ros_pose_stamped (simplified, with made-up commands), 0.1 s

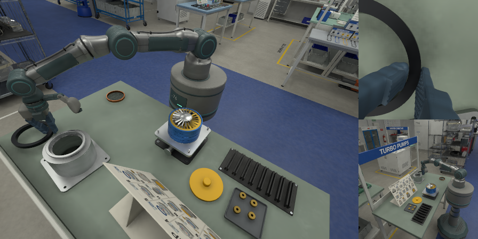R 786 -158 37, -1 1 -100, -94 35 1, 15. Base. Camera 740 572 647, -53 -49 -69, -74 66 10
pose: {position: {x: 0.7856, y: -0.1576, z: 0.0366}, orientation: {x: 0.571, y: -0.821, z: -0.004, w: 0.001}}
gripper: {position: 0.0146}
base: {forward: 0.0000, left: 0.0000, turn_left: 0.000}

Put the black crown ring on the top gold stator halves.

pose: {position: {x: 0.7630, y: -0.1414, z: 0.0821}, orientation: {x: 0.569, y: -0.822, z: -0.014, w: 0.015}}
gripper: {position: 0.0000}
base: {forward: 0.0001, left: 0.0000, turn_left: 0.000}
